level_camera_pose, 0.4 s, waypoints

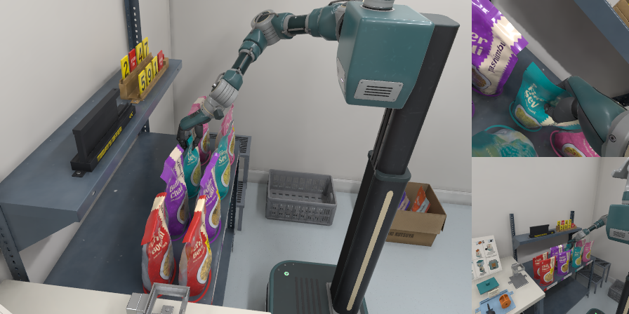R -118 679 1082, -2 100 -2, -100 -2 -6, 2, tips 18 44 122, 22 62 127, 4 61 126, -13 64 121, -28 77 110. Base. Camera 850, 3 55 84, 100 -5 0
R471670521498600498400498494002t500500500i500500500m500500500r500500500l500500500 B500500500

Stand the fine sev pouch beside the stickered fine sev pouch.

R472669521498600499400498494061t497463502i500524498m501524498r500518501l501510500
